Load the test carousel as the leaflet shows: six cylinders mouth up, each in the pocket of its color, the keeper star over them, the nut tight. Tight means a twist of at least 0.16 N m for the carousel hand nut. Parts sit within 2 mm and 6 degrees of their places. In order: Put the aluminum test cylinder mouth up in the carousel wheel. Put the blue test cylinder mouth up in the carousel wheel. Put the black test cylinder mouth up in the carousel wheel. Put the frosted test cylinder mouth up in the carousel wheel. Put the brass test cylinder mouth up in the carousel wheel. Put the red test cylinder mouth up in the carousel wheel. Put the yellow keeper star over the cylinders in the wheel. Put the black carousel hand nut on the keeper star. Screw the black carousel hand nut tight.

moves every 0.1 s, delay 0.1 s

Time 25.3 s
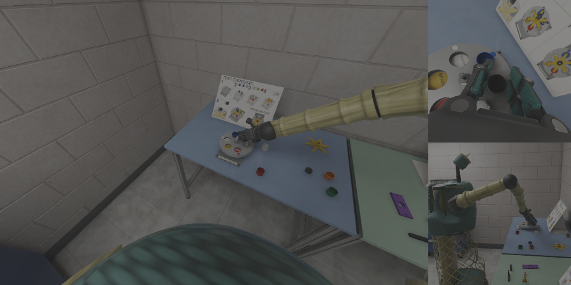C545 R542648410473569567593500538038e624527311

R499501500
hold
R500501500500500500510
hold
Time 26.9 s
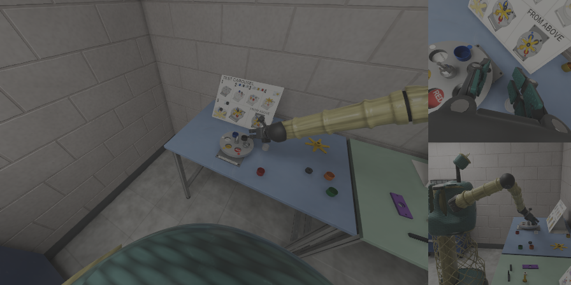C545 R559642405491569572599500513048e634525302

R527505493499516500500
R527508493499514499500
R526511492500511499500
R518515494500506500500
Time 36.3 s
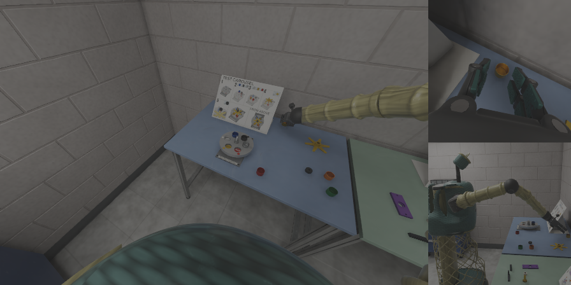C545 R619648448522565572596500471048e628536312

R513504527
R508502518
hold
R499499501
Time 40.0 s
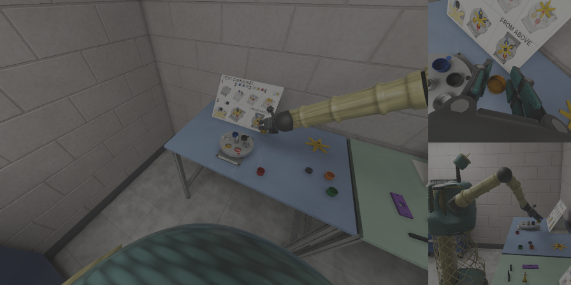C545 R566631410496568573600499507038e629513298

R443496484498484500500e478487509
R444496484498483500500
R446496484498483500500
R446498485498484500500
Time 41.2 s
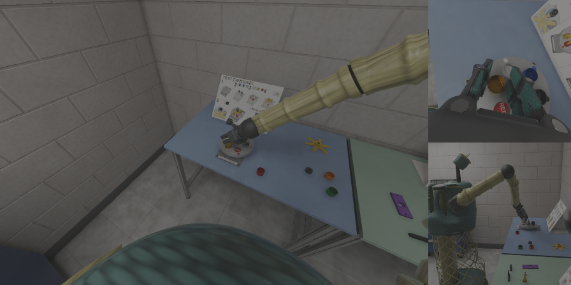C545 R517642396468577555586500550038e602510315

hold
R500500500
R500503501
R500506501
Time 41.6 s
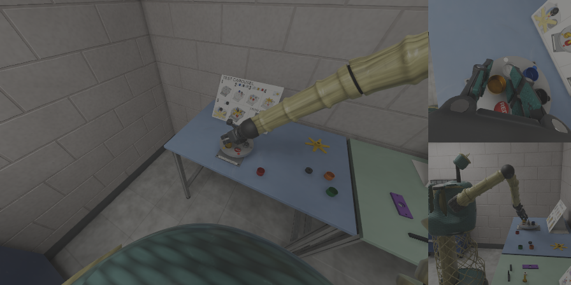C545 R517643396468578555586500550038e602510315

R500507501e500505503
R500505500
R499503500501500500500
R499502500502500501500
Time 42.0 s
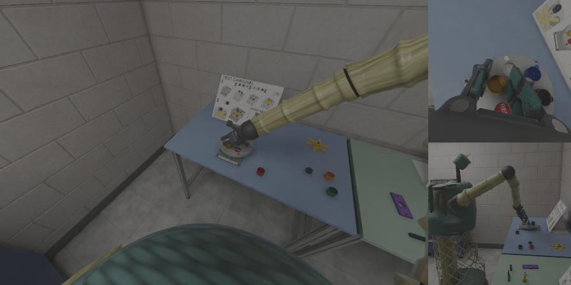C545 R517645396468577555586500550038e602512316

R501504499505499503500
R502504498508499505500
R503505497509500506500
R503505497509500506500
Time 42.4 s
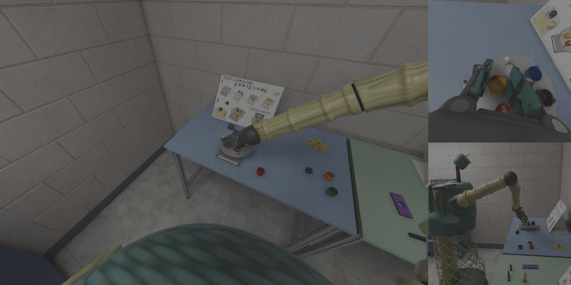C545 R517647396464571561586500551038e613523316

R501503498
R501501499502500501500
hold
hold
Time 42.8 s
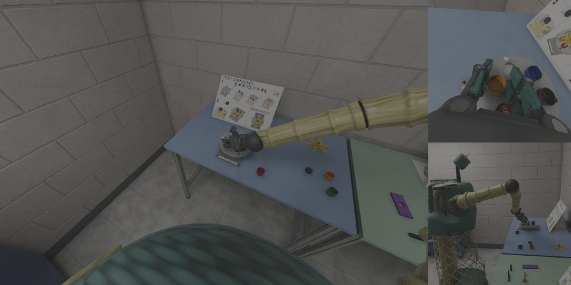C545 R518648395461565565586500551038e626536314

R500501500500500500516
hold
hold
hold
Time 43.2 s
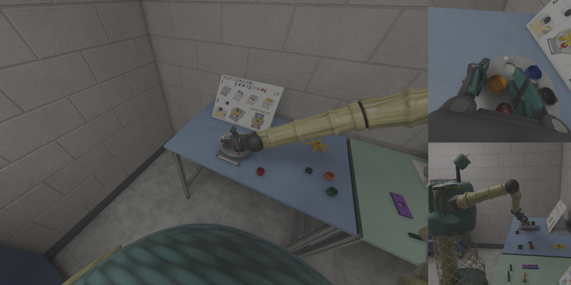C545 R518648395462565565586500551054e626537314

R500493499
R501483498
R509479491499502500500
R522485478498506500500
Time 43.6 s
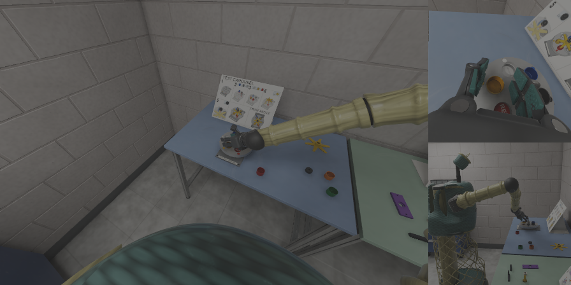C545 R518643394462565565586500550054e626533313

R533492469498511499500e520487477
R537499467497515499500e519491479
R535503468496517499500e516495482
R535505468496519499500e515497483
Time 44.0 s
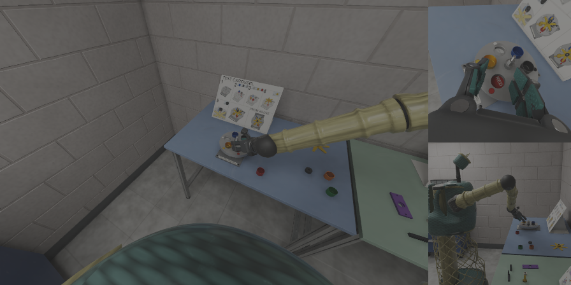C545 R532641381474568569594501534054e633528304

R536505467496519499500e513497484
R537506467496519499500
R536507468496517498500
R534510469496515498500
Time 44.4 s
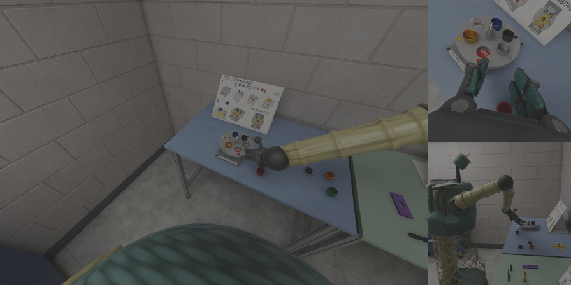C545 R550643365496573569600501505054e643527294

R527513475498511499500
R515518486
R506516495
R501509499
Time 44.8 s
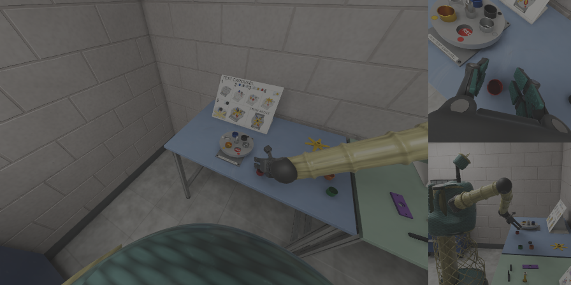C545 R558649358503574568600500495054e647531291

hold
hold
hold
R500507500
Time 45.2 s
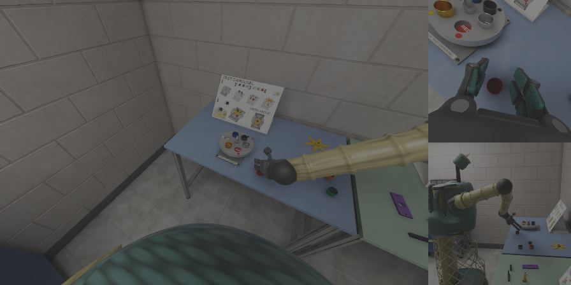C545 R558650358503574568600500495054e647533291

R499514500
R499516499
R500514500
R500508500
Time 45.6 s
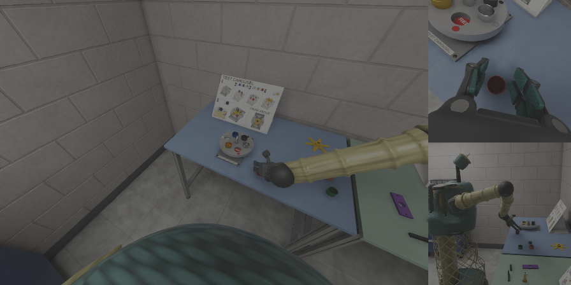C545 R558655357503574567600500495054e647537293

hold
hold
R500500500500500500472
hold
hold
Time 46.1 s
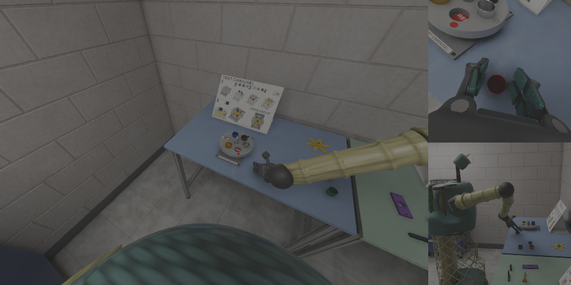C545 R558657358503574567600500495050e648539294

hold
R499498500
R499489500e497487498
R497480502
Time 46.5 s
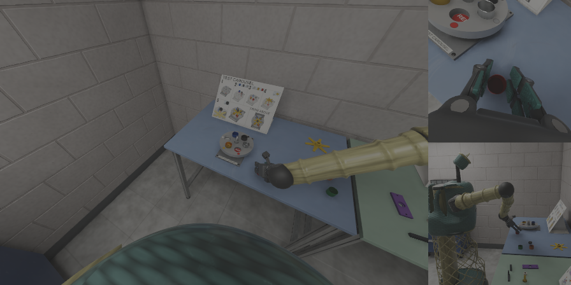C545 R558656357503574567600500495037e648539294

R489476512499498500500
R480477523498494499500
R475481528497489499500
R473484529497485500500
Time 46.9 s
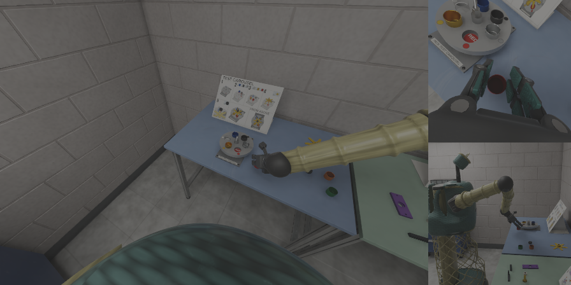C545 R552647364500575566600499502037e642529295

R474487528497483500500
R475489528497483500500
R474490529497483500500
R473490528496483499500
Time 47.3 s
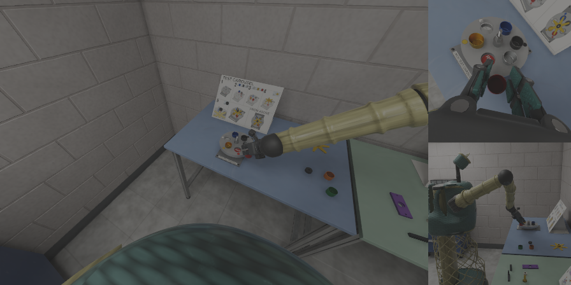C545 R541642377484578560597499526037e632518299

R474492528496485499500e447464516
R476496527495489498500e438465517
R483505519495494498500e446477516
R493512508496498498500e462489513
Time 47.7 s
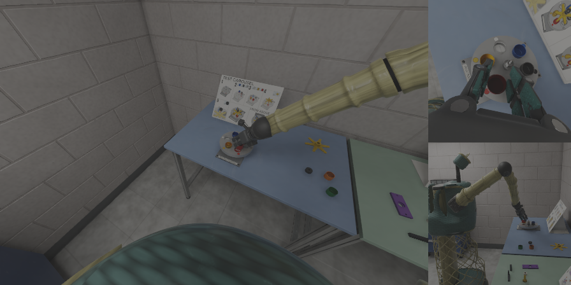C545 R530640389475583550589500545037e605502307

R499510502e483497508
R501503500499500499500e495500503
Re499500500
hold
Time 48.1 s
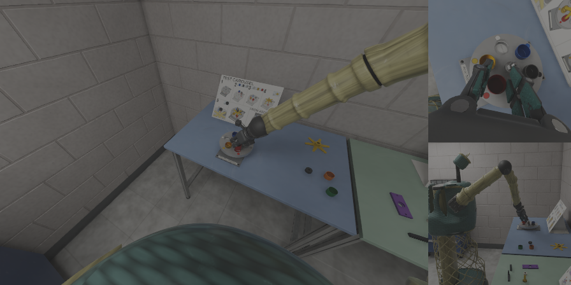C545 R529643390476585548589500545037e600501310

R500501500
R500504500
R501507500
R500507500
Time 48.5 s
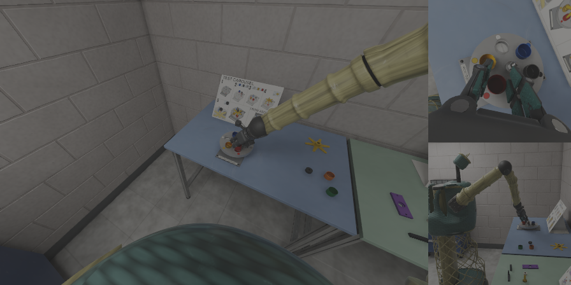C545 R529644390476585548589500545037e601502310

R500505500
R499503500501500501500
R499502500502500502500
R501503498505500503500
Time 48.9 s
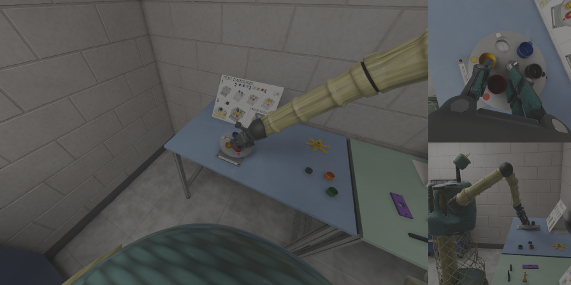C545 R529646390475584549589500545037e606507311

R502505497508500504500
R503505497509500505500
R503505497509500505500
R501503498506500503500
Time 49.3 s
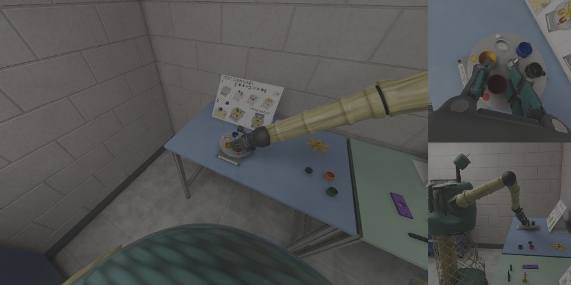C545 R530648389471577557589500545037e622522309

hold
hold
hold
R500500500500500500510
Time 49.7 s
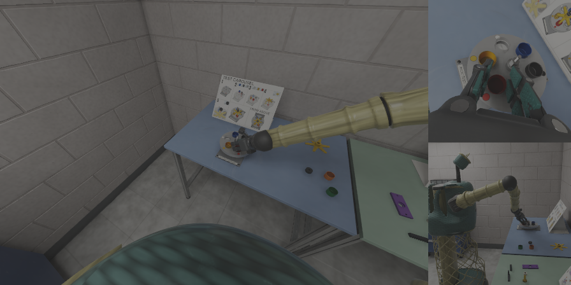C545 R530648388470574560589500545037e630530308

hold
hold
hold
R500494500
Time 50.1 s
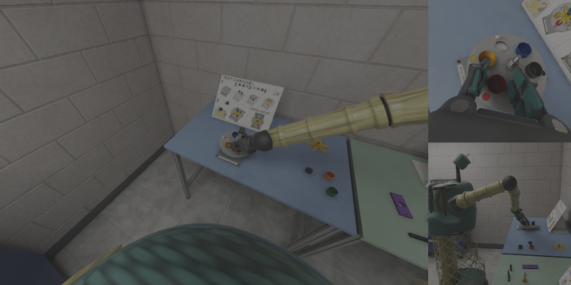C545 R530648388470574560589500545048e630530308

R501484500
R513479501501502500500
R532483504501505500500
R547491507500508500500e517489477
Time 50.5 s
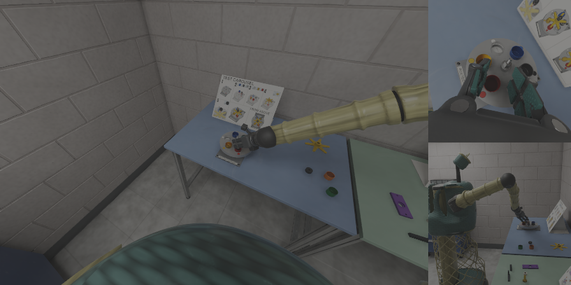C545 R535642389471574561590500543048e631525305

R553496509501511500500e520496478
R552500508501513500500e523504479
R552501508501513499500
R553503508501513499500
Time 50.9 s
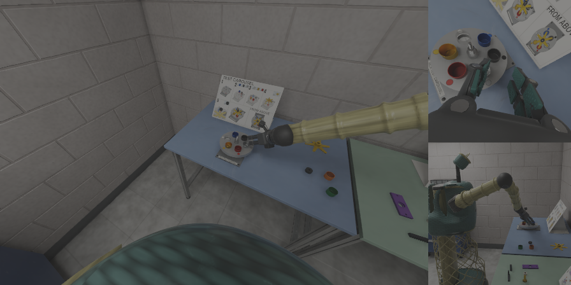C545 R560641393483573566597499525048e642524293

R552503508501514500500
R552503508501514500500
R553502508502514499500
R552502507502514499500
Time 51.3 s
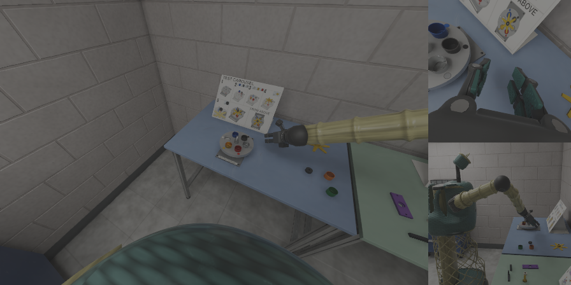C545 R583642396497572570600499505048e650528285

R552502507501514500500
R552503508501513500500
R552503508501513499500e509505490
R552503507501514499500e507505492
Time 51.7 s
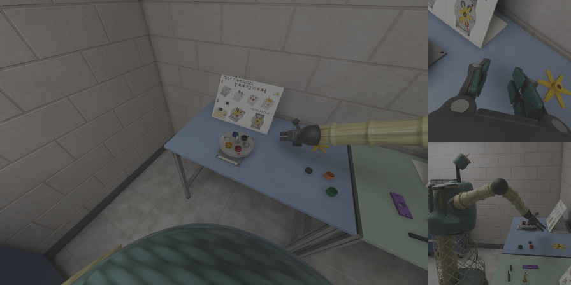C545 R604643399510571570599499487048e655531280

R552502507501514500500e507506492
R552502507502514500500e507507493
R552501507502514499500e506507495
R552502507501514499500
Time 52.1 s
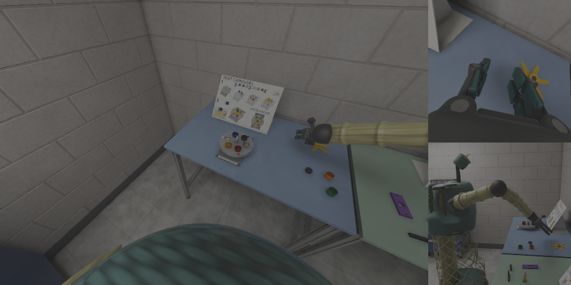C545 R627644403524569568594500467048e658534276

R552502508501513500500
R551504507501512500500
R549507506501511499500
R537511505501508499500
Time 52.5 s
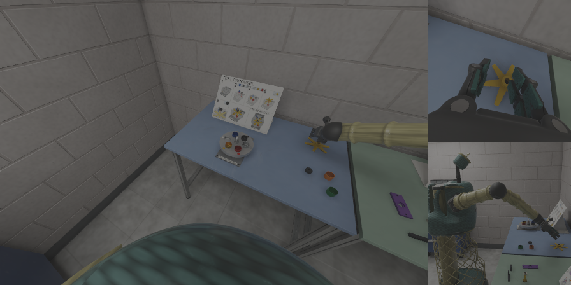C545 R650646406537568563586500450048e660537275

R519515503
R506514501
hold
R499500500
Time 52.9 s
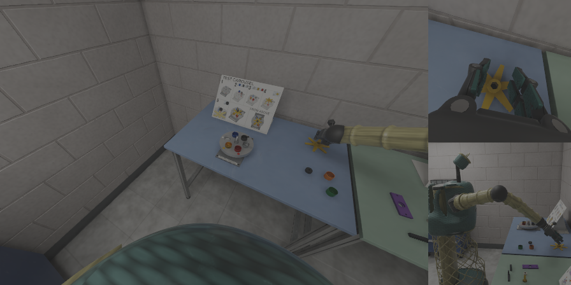C545 R658651407540568562584500445048e661542276

hold
R499500500
hold
hold
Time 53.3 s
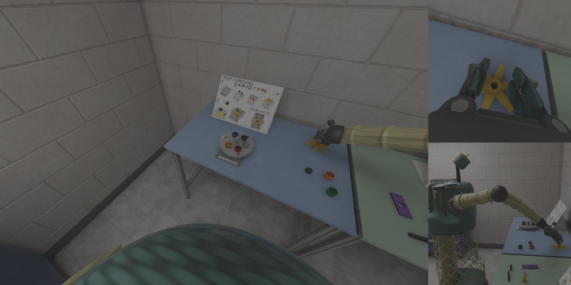C545 R658652407540568562584500445048e661542276

R499500500
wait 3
R499507501500500500506
R499514501
R499517501
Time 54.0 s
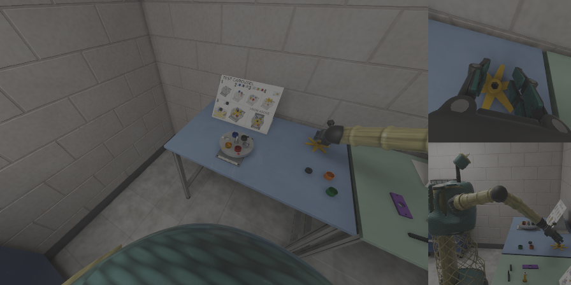C545 R658654407540568562584500445051e661545278

R500514501
R500508500
hold
hold
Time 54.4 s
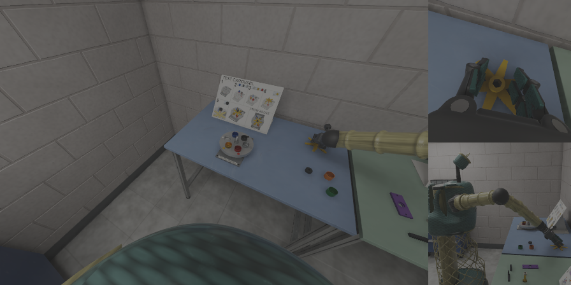C545 R658659407540568562584500445054e661547279

R499499500
hold
R499499500500500500465
hold
hold
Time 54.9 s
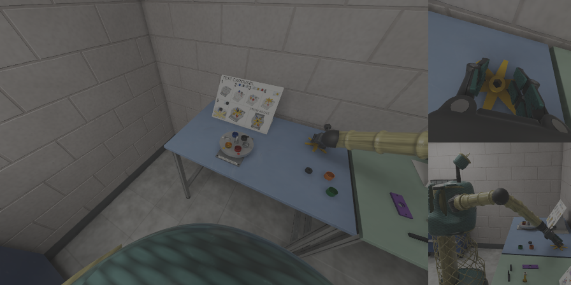C545 R658659407540568562584500445035e661547279

hold
hold
hold
R499494500
R498483500
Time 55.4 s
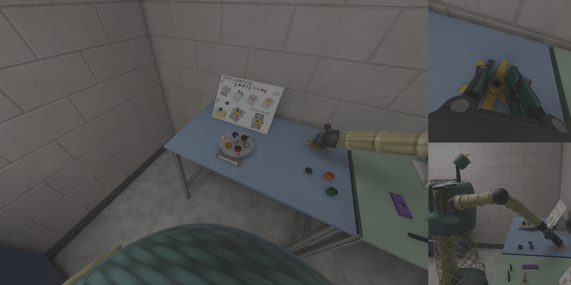C545 R658659407540568562584500445030e661547278

R487475500500499500500
R468475499500497500500
R454480498500495499500
R449485498499492500500
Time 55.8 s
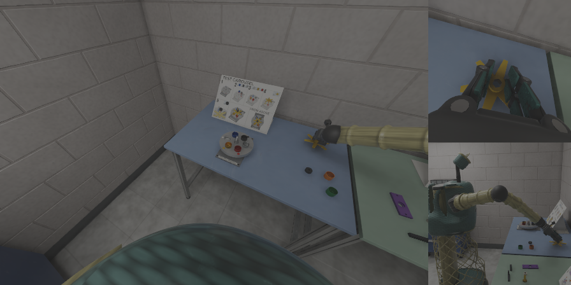C545 R649649407538567563586500448030e659540278

R448488499500491500500
R447490499500490500500e491489508
R446491498500490500500e490489509
R447490498500490500500e490490509
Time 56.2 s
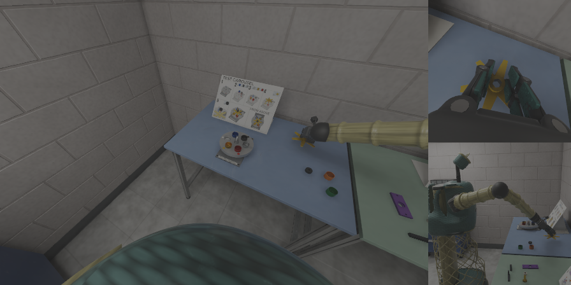C545 R629644406531567567591500459030e657536280

R447490498500490501500
R447490499500490501500
R447491499500490500500
R447491498500490500500
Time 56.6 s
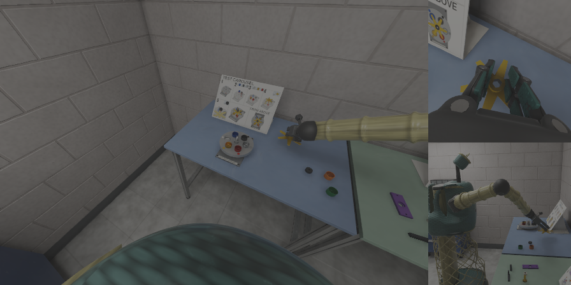C545 R606640406520567571596500472030e652532284

R447490498500490500500
R447490498500490500500
R447490498500490500500
R447490498500490500500
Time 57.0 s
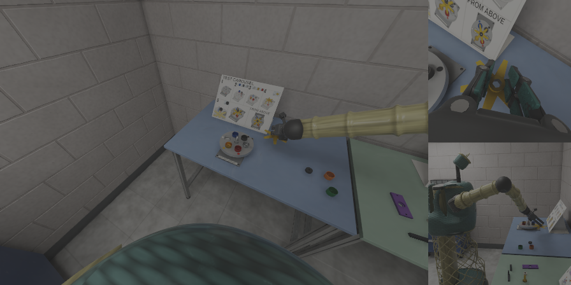C545 R582636405510567573599500487030e646529291

R447490498500490501500e479488516
R447490498500490501500e478488517
R447490498500490500500e478491517
R447491498500490500500
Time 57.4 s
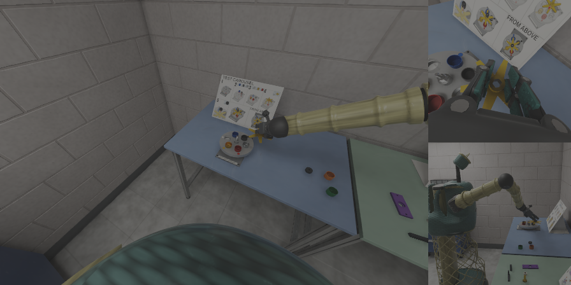C545 R556632404497567574600500504030e634523300

R448493497500491500500
R450495497500492500500
R460501498500494500500
R477511499
